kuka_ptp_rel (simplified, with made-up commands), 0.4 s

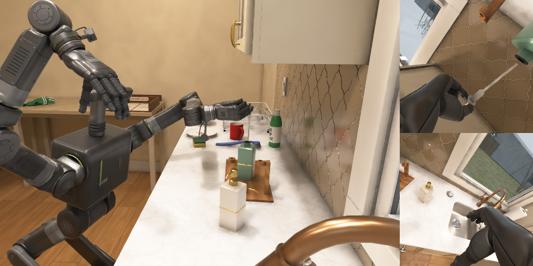R joints 169 50 -93 74 -75 115 -153, 373 -340 399, 0 0 -100, 100 0 0, 96, tips 15 -12 123, 21 106 124, 4 106 125, -13 107 122, -28 104 102. L joints 134 38 -100 111 18 -90 -8, 600 234 310, 53 82 21, -84 55 0, 0, tips 16 -37 125, 16 -59 125, 7 -45 63, -10 -43 56, -22 -42 51. Torso joints 171. Base. Camera 812 -887 546, -33 90 -29, 94 35 0

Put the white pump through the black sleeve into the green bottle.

L: PTP_REL {A1 -0.92, A2 0.30, A3 -0.06, A4 0.76, A5 -0.44, A6 -0.55, A7 0.97}
